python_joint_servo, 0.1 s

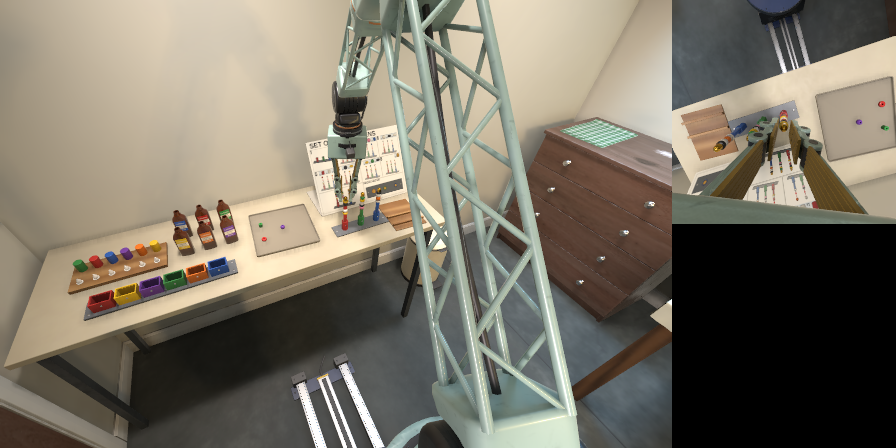R joints 13 44 94 0 42 -168, 838 -182 175, 0 0 -100, 42 91 0, 23. Torso joints 146. Camera 57 178 803, 69 -28 -67, -38 -92 0
arm.servo_j([0.223, 0.763, 1.649, 0.003, 0.730, -2.936])
arm.gripper.move(0.023)
torso.move(0.146)

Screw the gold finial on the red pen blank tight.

arm.servo_j([0.221, 0.763, 1.648, 0.000, 0.731, -2.934])
arm.gripper.move(0.008)
